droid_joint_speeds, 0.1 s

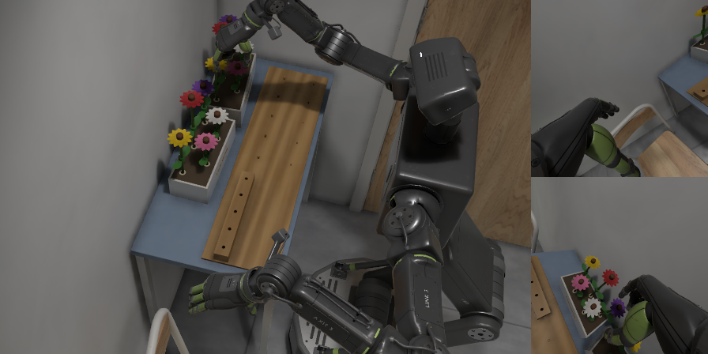R joints 74 32 -31 90 62 -102 8, 556 -198 1108, 0 -1 -100, 87 49 -1, 40, tips 15 9 125, 15 84 126, 6 43 74, -10 40 66, -21 39 59. L joints 54 104 -38 116 94 -67 19, 382 448 1071, 0 0 -100, -100 0 0, 96, tips 15 12 123, 21 -106 124, 4 -106 125, -13 -107 122, -28 -104 102. Torso joints 395. Base. Camera 221 992 2254, 11 -60 -80, -97 -25 5

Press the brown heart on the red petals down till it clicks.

done
